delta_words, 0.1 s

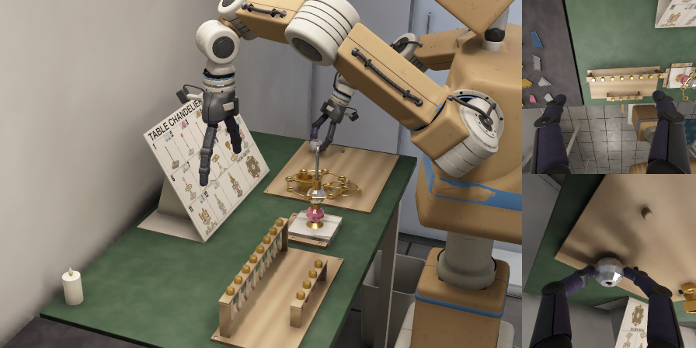R 169 911 1982, -43 89 -14, 31 0 -95, 39, tips 0 -28 146, 0 27 146. L -76 600 1226, 0 100 0, 38 0 93, 126, tips 0 75 146, 0 -74 147. Base. Camera 934, 0 45 89, 100 0 0

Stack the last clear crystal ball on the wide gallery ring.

R right 0 close 16t500523491i500466486 L right 0 tipaway 0 B500500500
